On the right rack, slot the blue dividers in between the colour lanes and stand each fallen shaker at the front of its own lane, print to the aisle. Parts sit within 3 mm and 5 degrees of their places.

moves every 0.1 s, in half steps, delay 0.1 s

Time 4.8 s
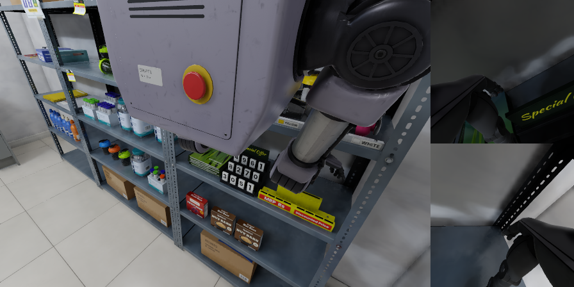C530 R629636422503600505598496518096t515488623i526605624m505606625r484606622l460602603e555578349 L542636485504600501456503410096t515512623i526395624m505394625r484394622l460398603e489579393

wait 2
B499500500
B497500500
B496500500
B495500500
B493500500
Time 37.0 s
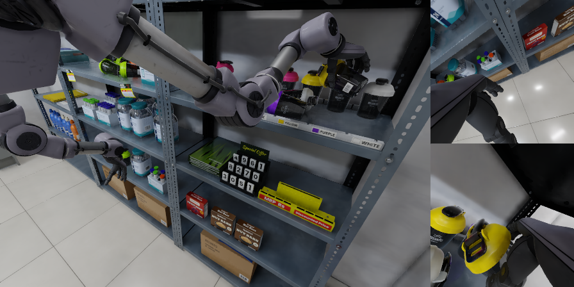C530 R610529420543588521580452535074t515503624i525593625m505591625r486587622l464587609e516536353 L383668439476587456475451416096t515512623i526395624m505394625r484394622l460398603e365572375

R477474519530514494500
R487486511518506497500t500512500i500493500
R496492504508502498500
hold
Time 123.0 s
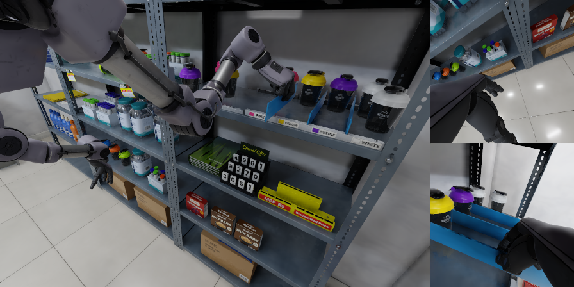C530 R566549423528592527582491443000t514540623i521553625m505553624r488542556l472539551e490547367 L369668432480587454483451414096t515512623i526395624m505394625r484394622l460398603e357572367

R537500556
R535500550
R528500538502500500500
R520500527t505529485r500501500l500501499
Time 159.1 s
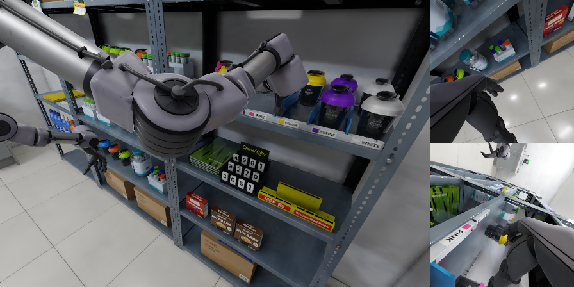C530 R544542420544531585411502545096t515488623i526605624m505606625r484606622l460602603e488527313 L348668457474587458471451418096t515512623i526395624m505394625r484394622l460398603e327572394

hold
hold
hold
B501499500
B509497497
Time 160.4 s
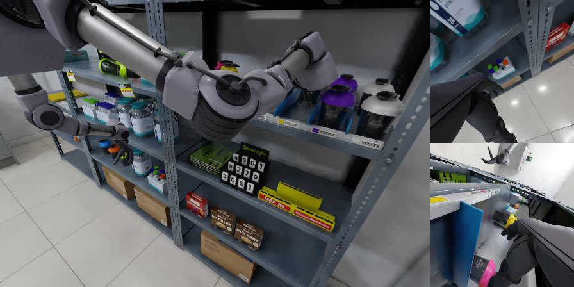C530 R569541429546531583412503548096t515488623i526605624m505606625r484606622l460602603e508528326 L379668479471587460465451420096t515512623i526395624m505394625r484394622l460398603e353572417

hold
R498502498
hold
hold
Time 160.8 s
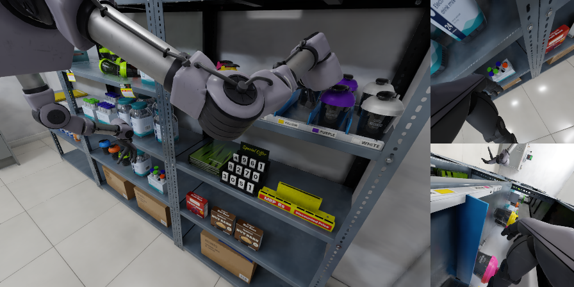C530 R571541429547531583413503548096t515488623i526605624m505606625r484606622l460602603e509528327 L381668480470587460465451420096t515512623i526395624m505394625r484394622l460398603e355572419

hold
R492500506500496500500
R481498517500490498500
R466496532500480496500
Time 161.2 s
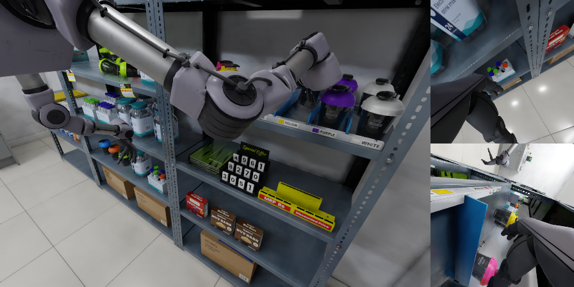C530 R570541430545531584412503547096t515488623i526605624m505606625r484606622l460602603e509528327 L381668480470587460465451420096t515512623i526395624m505394625r484394622l460398603e355572419

R451496547498470494500
R437496560498462494500
R426496566498458494500
R418496573500454494500
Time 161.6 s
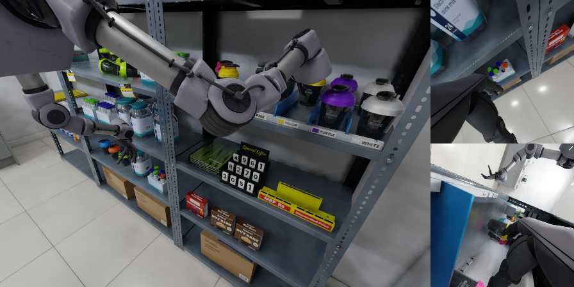C530 R557540442525530592403508524096t515488623i526605624m505606625r484606622l460602603e509533339 L381668480470587460465451420096t515512623i526395624m505394625r484394622l460398603e355572419

R420496573500456496500
R420498575500456498500
R424502569502460502500
R430504562505466510500
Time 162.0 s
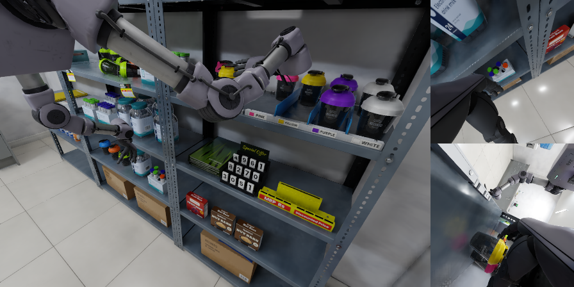C530 R539540458494530595401511491096t515488623i526605624m505606625r484606622l460602603e507536362 L381668480470587460465451420096t515512623i526395624m505394625r484394622l460398603e355572419

R441508552507472516500
R464508532505484514500
R481506517503492510500
R492504506502498506500
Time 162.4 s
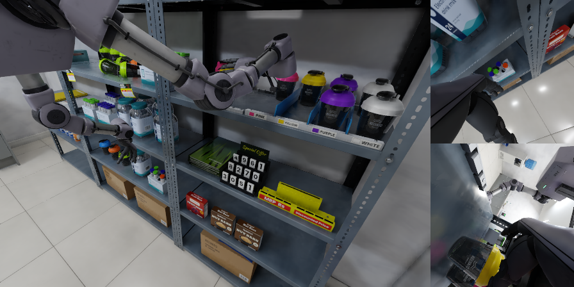C530 R527541467475524594403502474096t515488623i526605624m505606625r484606622l460602603e503535377 L381668480470587460465451420096t515512623i526395624m505394625r484394622l460398603e355572419

R496502502502500504500
hold
hold
R500500502
hold
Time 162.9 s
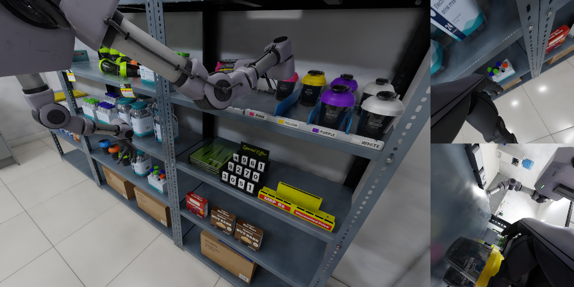C530 R526541468474522594404500473096t515488623i526605624m505606625r484606622l460602603e503536378 L381668480471587460465451420096t515512623i526395624m505394625r484394622l460398603e355572419

hold
hold
R498502506
R497506514
R491512525
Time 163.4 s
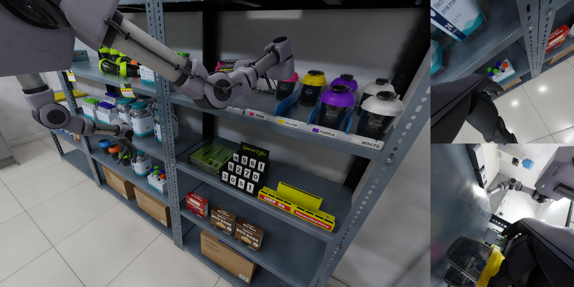C530 R526542469474522594404500473096t515488623i526605624m505606625r484606622l460602603e502535379 L381668480471587460465451420096t515512623i526395624m505394625r484394622l460398603e355572419

R490516535498500500500
R486518543
R487520545
R488518541500500500500
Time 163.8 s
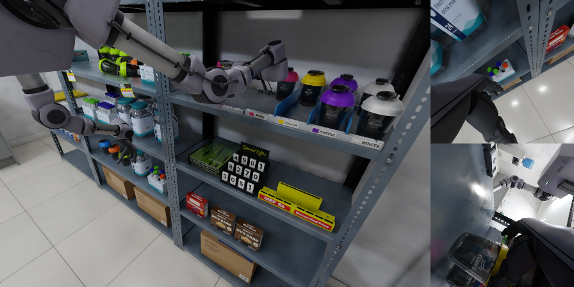C530 R523545477474523594404500473096t515488623i526605624m505606625r484606622l460602603e500534386 L381668480470587460465451420096t515512623i526395624m505394625r484394622l460398603e355572419

R490516535
R494512526
R495508516
R498504508
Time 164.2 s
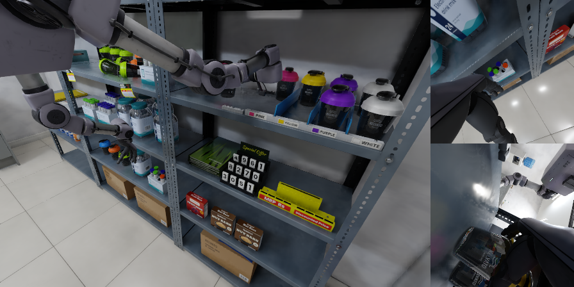C530 R521548484474523594404500473096t515488623i526605624m505606625r484606622l460602603e498530393 L381668480470587460465451420096t515512623i526395624m505394625r484394622l460398603e355572419

hold
hold
hold
Rt500503501i499494501m500498500r500498500l500499501
Rt500507501i499491501m500494500r500495500l501496502
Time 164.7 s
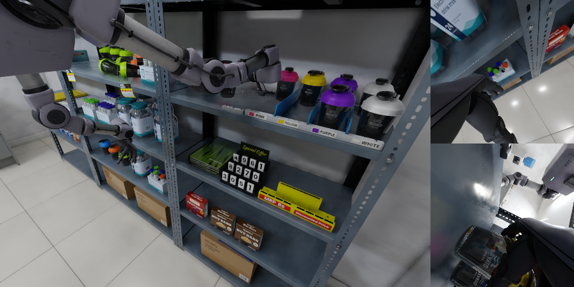C530 R521549485474523594404500473096t515488623i526605624m505606625r484606622l460602603e498529394 L381668480471587460465451420096t515512623i526395624m505394625r484394622l460398603e355572419

Rt500510501m500491500r501492500l501494503
Ri499494500m500490500r501490500l501493503
Rt500505500i499495500m500495500r500495500l501494503
Rt500501500i500499500m500499500r500495500l500498501
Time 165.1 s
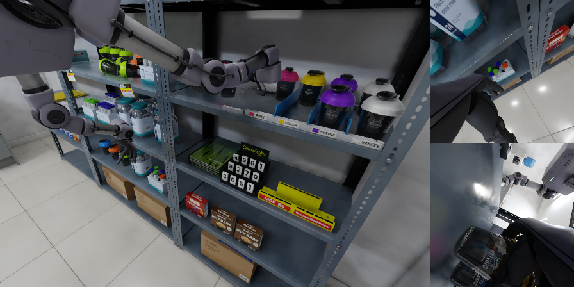C530 R521549485474523594404500473084t515497624i525595625m505597625r485597622l462595607e498529394 L381668480471587460465451420096t515512623i526395624m505394625r484394622l460398603e355572419

Rt500511502i500496501m500499501r500499500l501498501
Rt501523501i499491501m500495500r500498500l501497501
Rt502535499i499484501m500491500r500496501
Rt502537497i499483500m500487500r500493501
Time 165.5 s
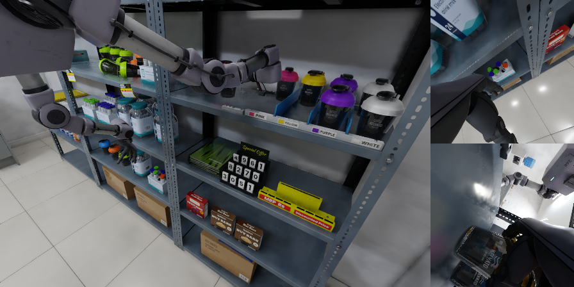C530 R521549485474523594404500473079t515501625i525592626m505598625r485597621l463591608e498529394 L381668480471587460465451420096t515512623i526395624m505394625r484394622l460398603e355572419

R500498500i499482500
R500490500i499481500m500487500l500498501
R500480500t501534497
R502466498500502498500t501533497i499482500m500489499
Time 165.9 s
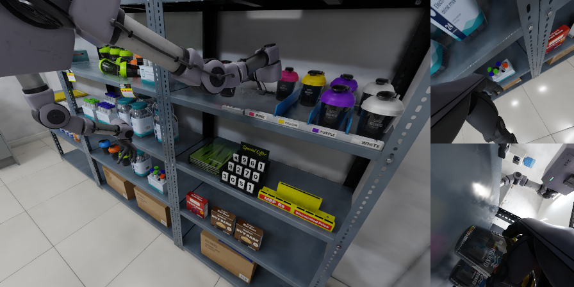C530 R521547484474523594404500473076t515502625i525592626m505596626r485598622l463591608e498529394 L381668480470587460465451420096t515512623i526395624m505394625r484394622l460398603e355572419

R508456494498504496500
R519462483493510488500t501531498i499483500m500490500l500498501
R530472470491520481500t501530498
R538476458489530477500t501529498i499484500m500491499
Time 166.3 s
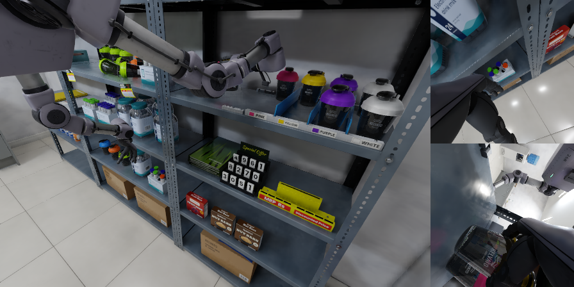C530 R525539482481528594402506479077t515502625i525592626m505596626r485598622l463590609e499531391 L381668480471587460465451420096t515512623i526395624m505394625r484394622l460398603e355572419

R543474451486538475500i499485500r500493501l500499500
R545472445489546477500t500529498i499485500
R545474441493550478500t500528499i499486500m500492500r500494501
R545478439497554480500t500527499
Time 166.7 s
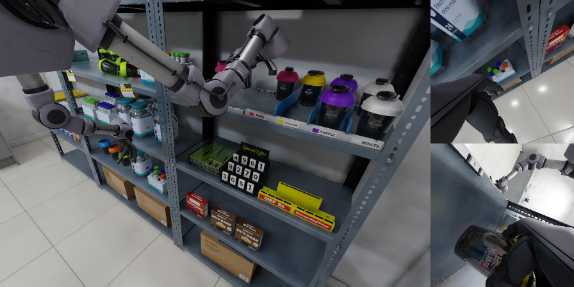C530 R535534471517537591403523508077t515502625i525591626m505595625r485597622l463590608e500540377 L381668480471587460465451420096t515512623i526395624m505394625r484394622l460398603e355572419

R545478441501554482500t500525499i499487500m500493500
R544480437505554486500i499488500r500495501
R546480433509556487500
R548482431513554489500t499524500
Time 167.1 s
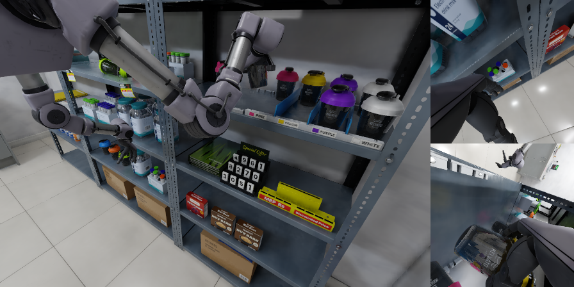C530 R547530456556532576418533547077t515502625i525592626m505596625r485598622l463590608e499546359 L381668480471587460465451420096t515512623i526395624m505394625r484394622l460398603e355572419

R550482427517554489500t499522500
R553484421519554489500i499489501m500493500r500496500
R555488419521550489500t500522500
R553494421521542489500
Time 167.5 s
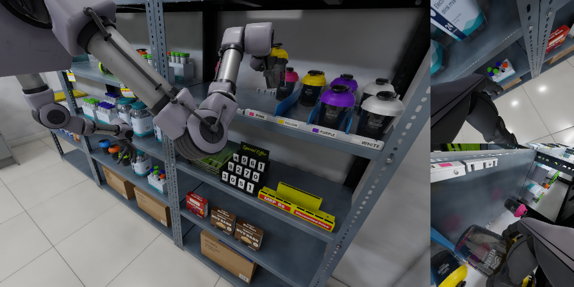C530 R559525438584518550447530579077t514501625i525591626m505596625r485598622l463590608e497548340 L381668480471587460465451420096t515512623i526395624m505394625r484394622l460398603e355572419

R550500425519536489500t500525499i499488500r500494501
R546512431516530493500t501528499i499486500m500492500
R539524442514524499500i499486500m500491500
R531538454517520511500i499487500
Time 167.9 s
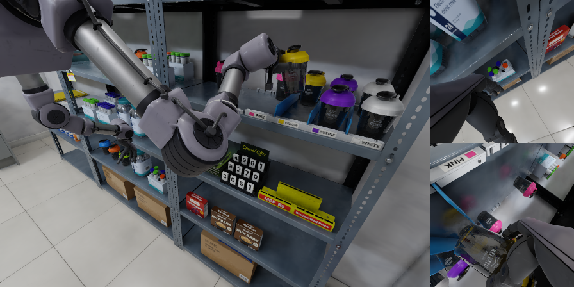C530 R570526422595508529470521593077t515501625i525591626m505596625r485597622l463590608e495543322 L381668480471587460465451420096t515512623i526395624m505394625r484394622l460398603e355572419

R526554464521516523500t501527499i499487500
R519566475520514527500
R513568483515510523500t500525499i499488500m500493499r500495501
R506552494509506514500m500493500l499499500
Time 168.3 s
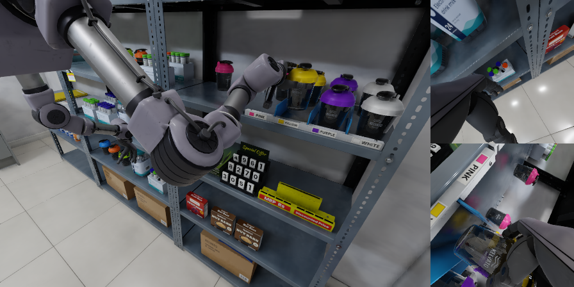C530 R575539415596520520479503598077t515501625i525591626m505595626r485597622l463590608e493542315 L381668480471587460465451420096t515512623i526395624m505394625r484394622l460398603e355572419

R502530498t500524500l499499500
R500514500t500523500i500489501m500493500r500496500l499499501
R500508500t500522500i500489501l499499501
Ri500489501l499499501
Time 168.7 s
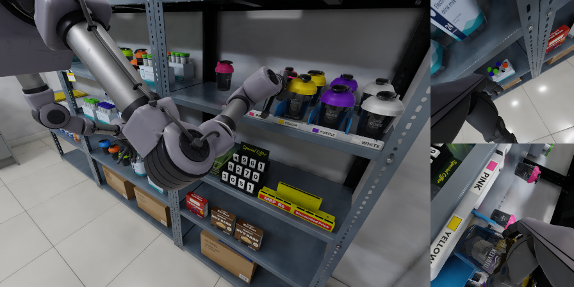C530 R575545414595523519480500598077t515501625i525591626m505596625r485598622l463590608e490546316 L381668480470587460465451420096t515512623i526395624m505394625r484394622l460398603e355572419

R502500500t501524499i499488500r500494501l499499500
Rt501527499i499487500m500492499l499499500
R500500500i499486500l499499500
Rt501526499i499487500l499499500
Rt501525499i500488500m500493500l499499500
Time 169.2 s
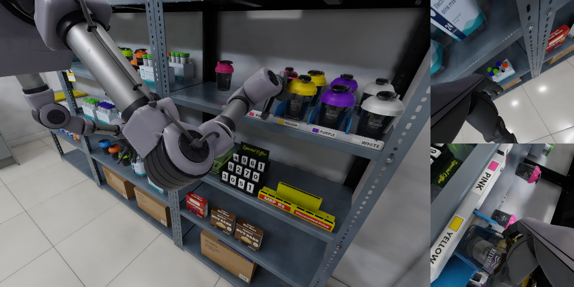C530 R576546414595523519480500598077t515501625i525591626m505596625r485598622l463590608e489546317 L381668480471587460465451420096t515512623i526395624m505394625r484394622l460398603e355572419

Rt501523499i500489500r500495501l499499500
Rt500522500i500489501l499499501
Rt500520500i500490501m500494500l499499501
R502502500t500518501i500491501r500496500l499499501
R502506500500498500500i500491500l499499500
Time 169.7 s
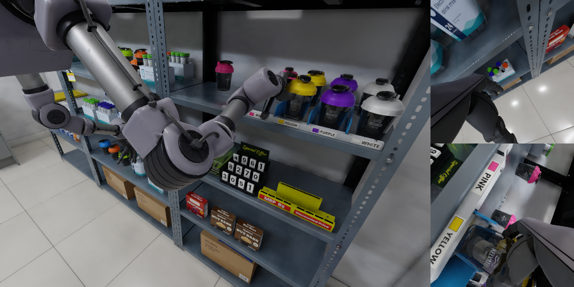C530 R576546414595523519480500598078t515501625i525592626m505596625r485598622l463590609e489546317 L381668480471587460465451420096t515512623i526395624m505394625r484394622l460398603e355572419

R502510502498498502500t500521500i500490500m500493500l499499500
R502514502498498502500t500527499i500487500m500492500r500495501l499500500
R502512502t500530499i499486501m500491500r500494501l498501500
R500508500t500529499i499486501l498501500
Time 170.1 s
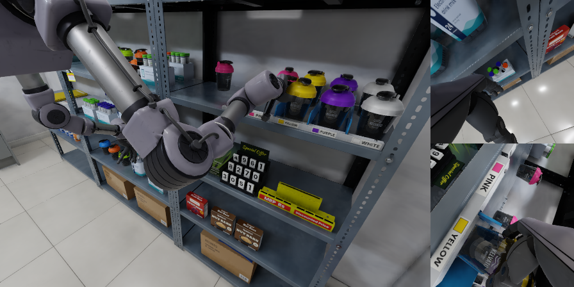C530 R576548414595524520479501598077t515501625i525591626m505596625r485597622l463589609e489547317 L381668480470587460465451420096t515512623i526395624m505394625r484394622l460398603e355572419

Rt500527499i500487501m500492500r500495501l499499500
R500502500i500486500l499499500
Rt501529499i499485500l498499500
Ri499485500l498500500
Rt501522500i500489501m500494500r500496500l498500500
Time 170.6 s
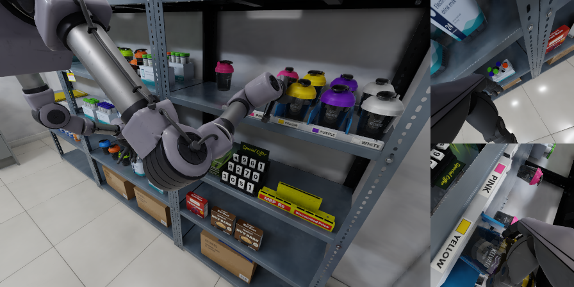C530 R576549414595524520479501598077t515501625i525591626m505595626r485598622l463589609e488548317 L381668480471587460465451420096t515512623i526395624m505394625r484394622l460398603e355572419

Rt500507500i500496500m500498500r500499500
Rt500499500i500501500m500501500r500501500
hold
Rt500500501i500501500m500501500r500501500l500501500
Rt500500501i500501500m500501500r500501500
Rt500498500i500503500m500503500r500503500l499503499
Rt500494500i500505501m500507500r499506500l498507497
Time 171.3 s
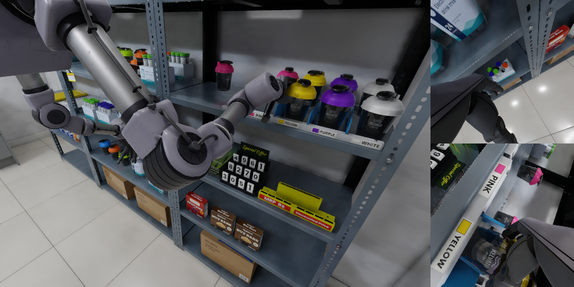C530 R576549414595524520479501598082t514498625i525593626m505597626r485599622l463590609e488548317 L381668480471587460465451420096t515512623i526395624m505394625r484394622l460398603e355572419

Rt501490498i501508500m500509500l498510496
Ri501508499r500504500
Ri501506498l499507497
hold
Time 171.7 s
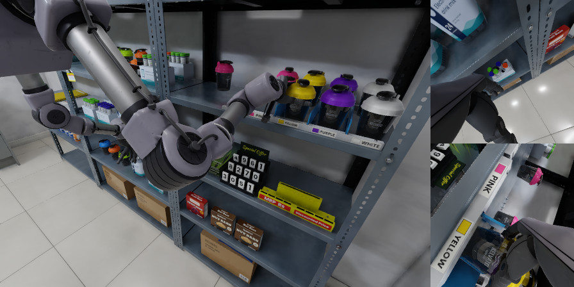C530 R576549414595524520479501598096t515491624i525600626m505605626r484605622l461597606e488548317 L381668480471587460465451420096t515512623i526395624m505394625r484394622l460398603e355572419

hold
R494498498
R486494497
R474490494
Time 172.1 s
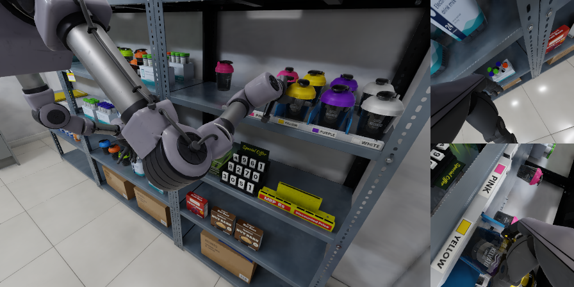C530 R576549414595524520479501598096t515488623i526605624m505607626r484606622l461600604e488547317 L381668480471587460465451420096t515512623i526395624m505394625r484394622l460398603e355572419

R463486492
R459486490
R459486490
R472490494
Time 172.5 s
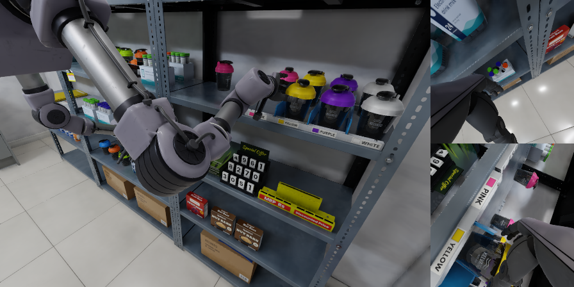C530 R568546413595524520479501598096t515488623i526605624m505607626r484606622l461600604e488544311 L381668480471587460465451420096t515512623i526395624m505394625r484394622l460398603e355572419

R484494497
R492498498
R498500498
hold
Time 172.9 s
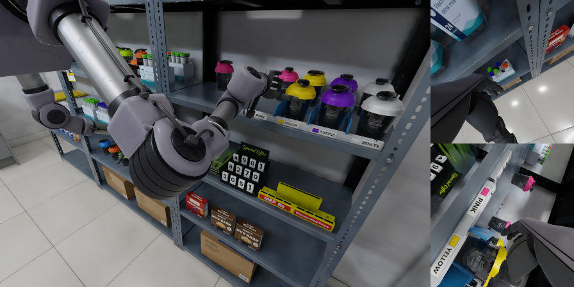C530 R564545412595524520479501598096t515488623i526605624m505607626r484606622l461600604e488541307 L381668480471587460465451420096t515512623i526395624m505394625r484394622l460398603e355572419

R500498500
hold
hold
hold
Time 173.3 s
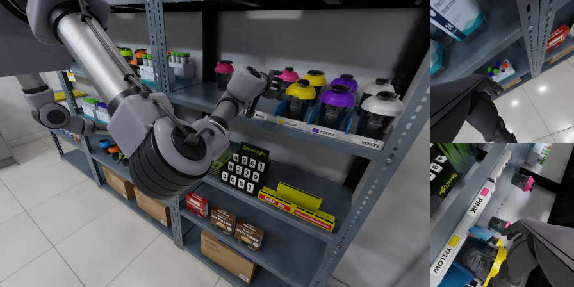C530 R564544411595524520479501598096t515488623i526605624m505607626r484606622l461600604e488541307 L381668480471587460465451420096t515512623i526395624m505394625r484394622l460398603e355572419

R506502502
R514506503
R528510506500498500500
R539514510
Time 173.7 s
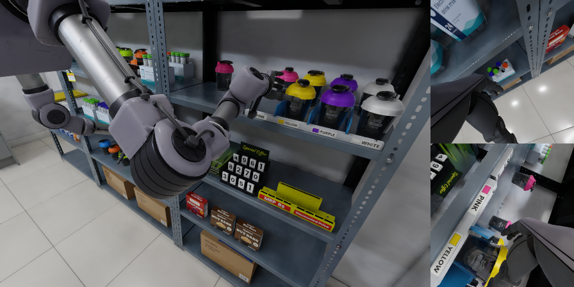C530 R566545412595524521479501598096t515488623i526605624m505607626r484606622l461600604e488542308 L381668480470587460465451420096t515512623i526395624m505394625r484394622l460398603e355572419

R541514512
R539514510
R530510506
R520506505
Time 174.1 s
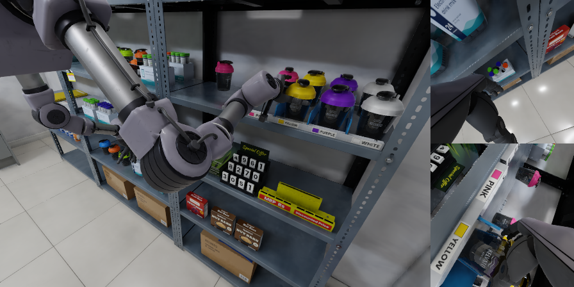C530 R575548414595524521478501598096t515488623i526605624m505607626r484606622l461600604e489546315 L381668480470587460465451420096t515512623i526395624m505394625r484394622l460398603e355572419

hold
R502500500
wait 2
Rt500502501i500495501m500498500r500499500l500498501
Rt500505501i499492501m500494499r500495500l501495502
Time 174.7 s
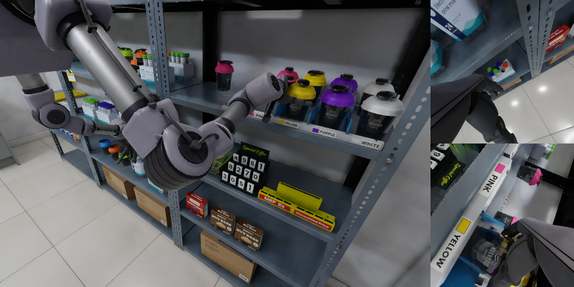C530 R576549414595524521478501598096t515488623i526605624m505607626r484606622l461600604e489547317 L381668480471587460465451420096t515512623i526395624m505394625r484394622l460398603e355572419

Rt500508502i499492501m500491500r501492500
Rt500510501i500495500m500490500r501490500l501496502
Rt500510500i500496500m500494500r501491500l500498501
Rt500499500i500496500m500501500r500501500
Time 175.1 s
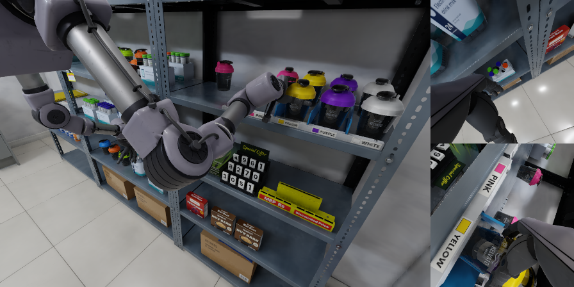C530 R576549414595524521478501598089t515494624i525596626m505599625r485598622l462592608e489547317 L381668480471587460465451420096t515512623i526395624m505394625r484394622l460398603e355572419

Rt500510502i500495501m500497500r500499500
Rt499522502i499489501m500493500r500497500
Rt501538499i499481500m500487500l500498501
R500498500500498500500m500487500r500495501
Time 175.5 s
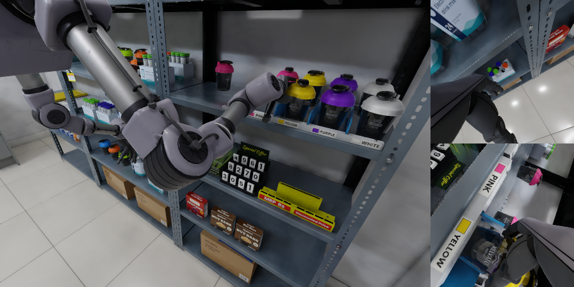C530 R576549414595524521478501598079t515500626i525592626m505598625r485597622l463592608e489547317 L381668480471587460465451420096t515512623i526395624m505394625r484394622l460398603e355572419

R500496500500496500500i499481500r500493501
R500496498500492500500t501531499i499480500
R500498496500490500500
R500502498500492500500
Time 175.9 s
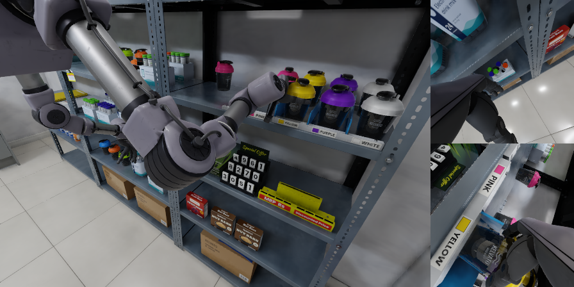C530 R576548414594524525474501597077t515502626i525591626m505596626r485597622l463591609e490545315 L381668480471587460465451420096t515512623i526395624m505394625r484394622l460398603e355572419

hold
R500502500
hold
hold
hold
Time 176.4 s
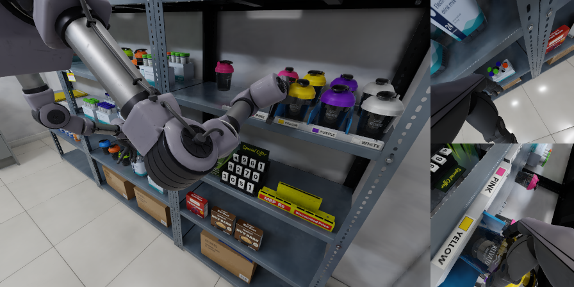C530 R576549414593524527472501596077t515501626i525591626m505596626r485597622l463591609e491543314 L381668480471587460465451420096t515512623i526395624m505394625r484394622l460398603e355572419

Rt501516501i499490500m500494500r500497500
Rt500499500i500499500m500499500r500500501
Ri500501500m500501500r500501500l500501500
hold
Rt500501500i500501500m500501500r500502500l500502499
Ri500501500m500501500r500502500
Rt500496499i501506500m500505500r500505500l499506498
Rt499491498i501511499m500509500r499506500
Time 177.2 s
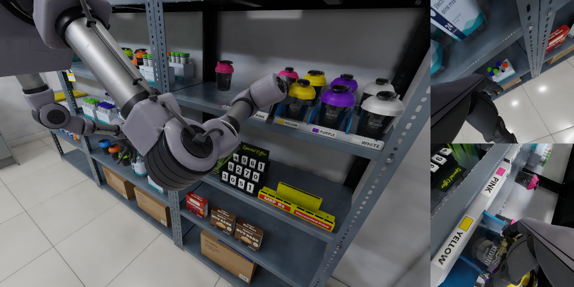C530 R576549414593524527472501596082t516499625i525593626m505599626r484600622l463590609e491543314 L381668480471587460465451420096t515512623i526395624m505394625r484394622l460398603e355572419

Rt499490498l498511495
Ri501506499m500504500r500503500l498509496
Rt500497499
Rm500499500
